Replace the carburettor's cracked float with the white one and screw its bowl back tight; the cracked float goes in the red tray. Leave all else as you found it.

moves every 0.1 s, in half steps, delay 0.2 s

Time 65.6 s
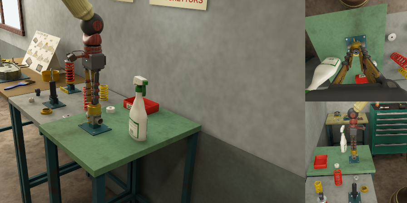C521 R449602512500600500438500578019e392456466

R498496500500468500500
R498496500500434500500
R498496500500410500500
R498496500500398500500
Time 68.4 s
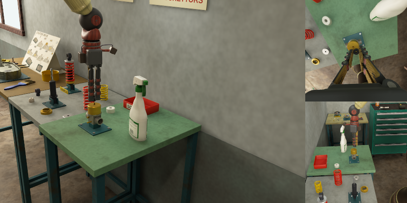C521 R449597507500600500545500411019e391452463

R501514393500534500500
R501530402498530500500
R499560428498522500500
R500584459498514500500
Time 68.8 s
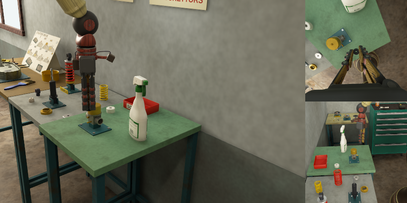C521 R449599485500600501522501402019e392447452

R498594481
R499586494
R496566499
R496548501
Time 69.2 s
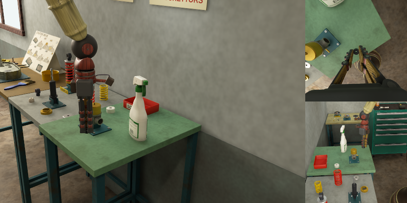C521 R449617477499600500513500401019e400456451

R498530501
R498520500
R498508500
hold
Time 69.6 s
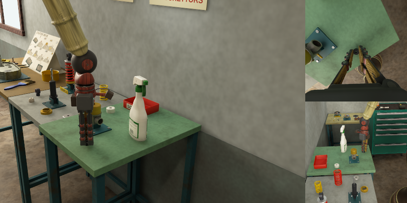C521 R449628477500600500514500401019e405465454

hold
R498502500
R498504500
hold
hold
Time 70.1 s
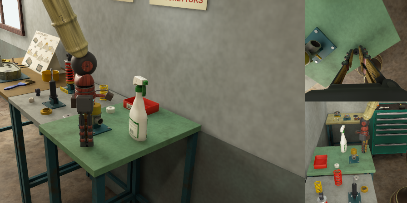C521 R449628477500600500514500401019e405466454

R498502500
R498498500500500500511
hold
hold
hold
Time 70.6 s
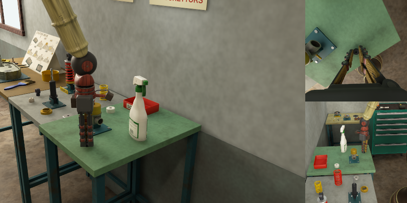C521 R449628477500600500514500401019e405466454

hold
hold
R500494498
R500482498
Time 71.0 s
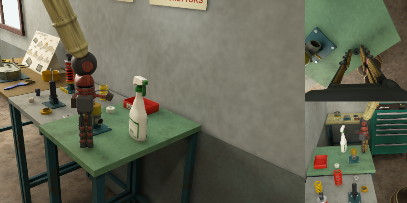C521 R449629477500600500514500401030e405466454

R498464500
R498440500
R498422500
R498406501
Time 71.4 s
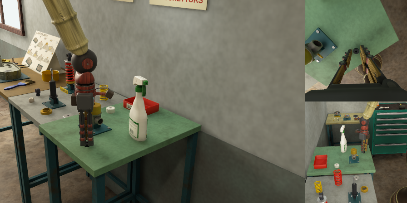C521 R449625477500600500514500401030e404464453

R496398507501500496537
R499404531503498486500
R497420553503496478500
R495450571503494472500
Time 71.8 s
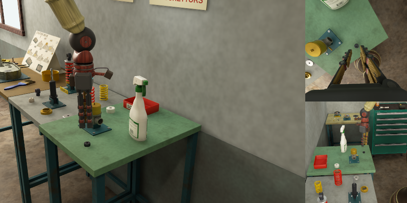C521 R449607478502600501514501401030e395450449

R495474579506492467500
R495490579506492466500
R494494575508492467500
R495502573508492467500
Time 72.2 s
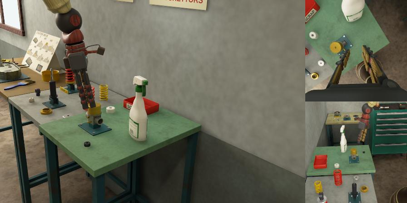C521 R449595492522597504518500402049e382443452

R493510570508494467500
R495528554506496475500
R500552527503496486500
R502560507e513556515
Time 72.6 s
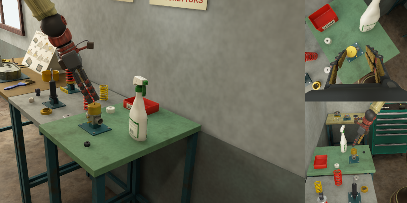C521 R448596508544589511523500403067e370452455

R503548497
R501526496
hold
R497498495
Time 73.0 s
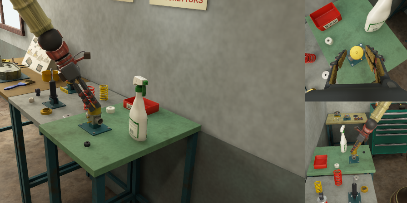C521 R448607513549586512525499403067e370464458

hold
hold
hold
hold
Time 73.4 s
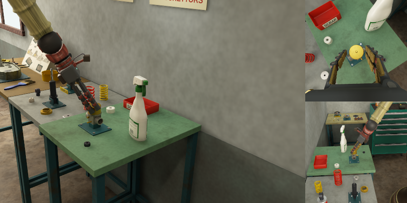C521 R447608512549586513525500403067e369465457

R499496496502500500479
hold
hold
hold
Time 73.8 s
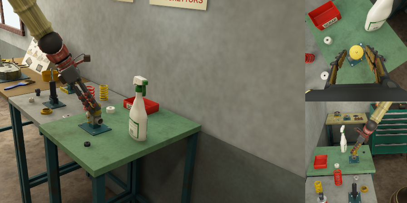C521 R447608512549586513525500403067e369465457

hold
hold
hold
hold
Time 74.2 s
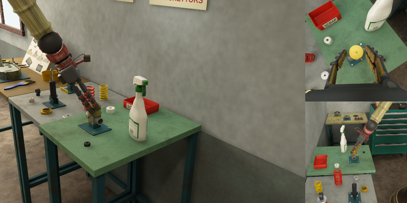C521 R447608512549586513525500403067e369465457

hold
hold
hold
R500496498500500500495
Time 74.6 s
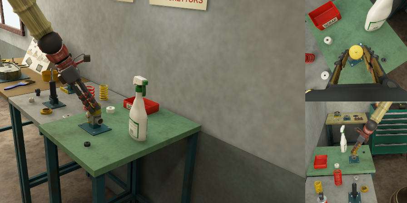C521 R447608512549586513525500403050e369465457

hold
hold
R499498498
hold
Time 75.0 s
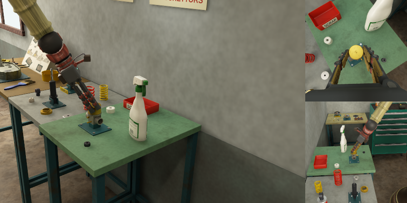C521 R448608512549586513525500403050e370465457

hold
R500484498
R501466496
R499446498
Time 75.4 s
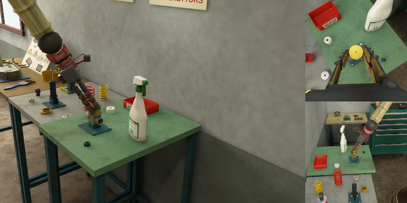C521 R447608512549586513525500403050e370465457

R493436494
R470444487
R442462476500496500500
R419482468500494500500
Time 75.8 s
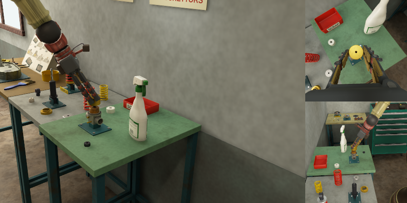C521 R446597512549586513525501403050e368457455

R408500463500494500500
R412524464500494500500
R423548469500494502500
R449572479500496502500
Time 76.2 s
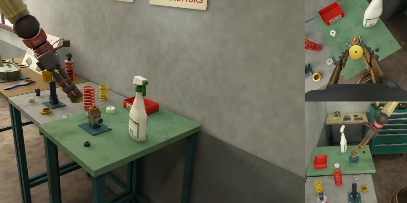C521 R429595505549586515529500404050e356452447

R474588488
R489590493e522564528
R497580497
R499560498e522546528
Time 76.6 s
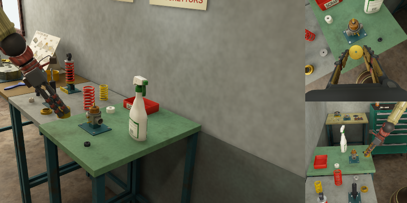C521 R420612502548586516531500405050e351463444

R499542498e520530521
R499526498
R499520496
R500506498
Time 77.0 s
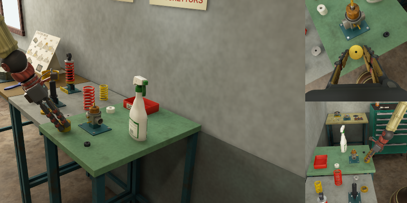C521 R419624502548586516531500405050e355472450

hold
hold
R499502496e508500510
R499498496500500500510
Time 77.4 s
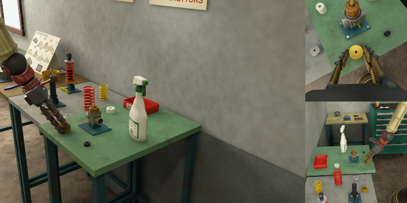C521 R420626502549586516531500405050e356474450

R501498496500500500509
hold
hold
hold
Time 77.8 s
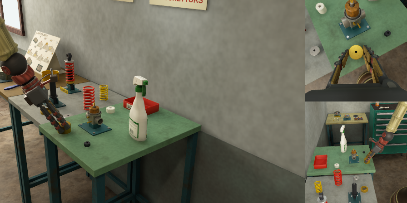C521 R420626502549586516531500405052e356474451

R499496498
R499494498
R499482498
R500468498
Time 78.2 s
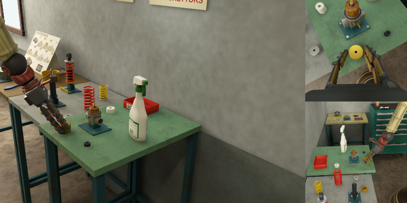C521 R420626502548586516531500405059e356474451

R500446498
R500428498
R504410499
R510402500500500502495
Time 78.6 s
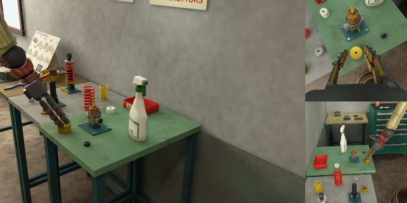C521 R420615502549586517531500405059e355465449

R533408510500502502500
R557426520498506500500
R580456528498508500500
R591482531500508500500
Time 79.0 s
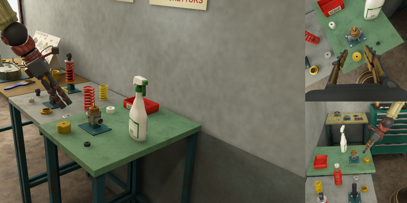C521 R424598503548586516531501405059e355452448

R589504530500506500500
R578518525500506498500
R548538514
R517552504
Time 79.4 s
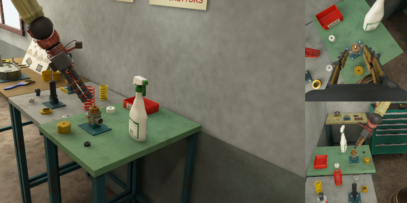C521 R443597511548587513526500403054e367449457

R499548498
R497532497
R499514498
hold
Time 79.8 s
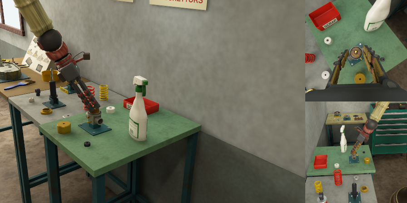C521 R447607512549586512524500403054e373459461

hold
hold
hold
R499498498500500500481
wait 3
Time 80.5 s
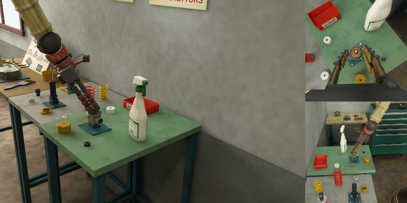C521 R447609512549586512524500403054e373461461

hold
hold
hold
hold
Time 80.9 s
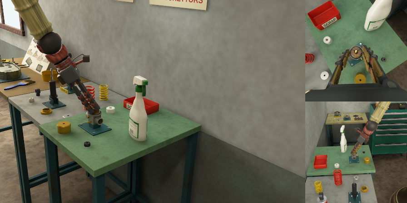C521 R447609512549586512524500403043e373461461

hold
hold
R499482496
R501464496
R500444498
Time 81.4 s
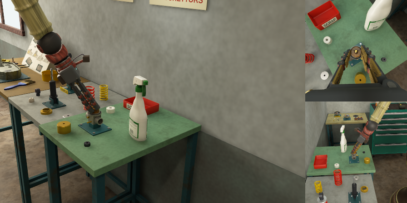C521 R447609512549586512524500403037e373461461

R503436503
R523442524
R543460550500498500500
R560484568500496502500
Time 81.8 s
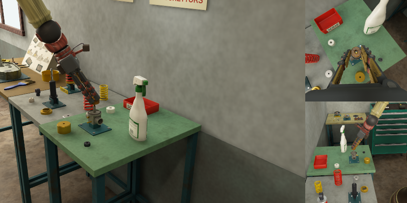C521 R449596514550586513525500403037e372451461

R565496578500494500500
R567500578502494500500
R565498578502494499500
R566502576502494499500
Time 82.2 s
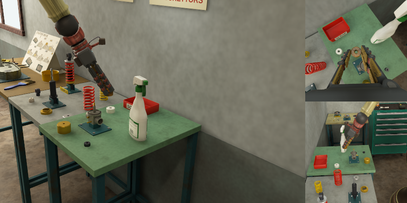C521 R461595528548586513527500404037e380452469

R565508578
R567514578502496499500
R565520578502494499500
R566522576502494499500
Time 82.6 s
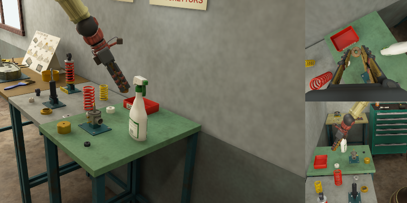C521 R475597545548587515530500405037e389461479

R562522573500494498500
R554524565
R543528552503496497500
R526530529
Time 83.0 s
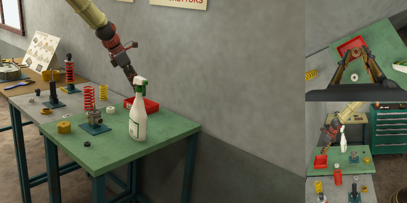C521 R489603562547587517534500406037e397477487

R510526509
R500512498
hold
hold
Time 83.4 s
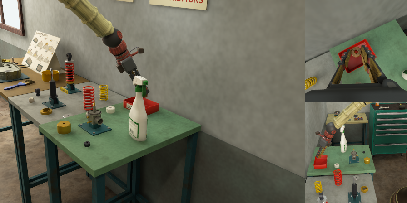C521 R493611568547586518535500406037e401490491

hold
hold
R500508498
R501520496
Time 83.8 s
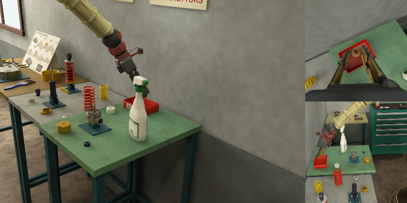C521 R493611568548586518535500407037e401490491

R501536496
R501544496
R499544498
R499536498
